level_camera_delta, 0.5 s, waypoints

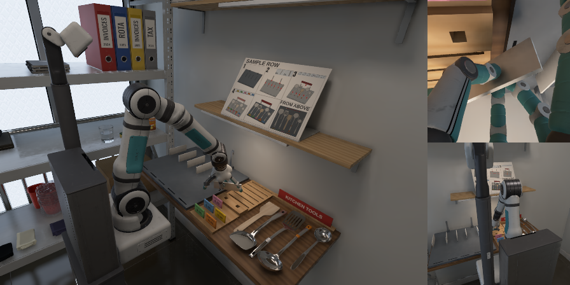R 92 680 1009, 18 90 40, 14 -42 89, 2, tips 0 -10 144, 94 -31 143, 6 6 145, -6 7 145, -90 -29 145. Base. Camera 748, 2 41 91, 100 -6 0

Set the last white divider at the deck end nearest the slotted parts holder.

R509503529480441497498t500511493i500500500m492491493r508491493l499500500 B500500500
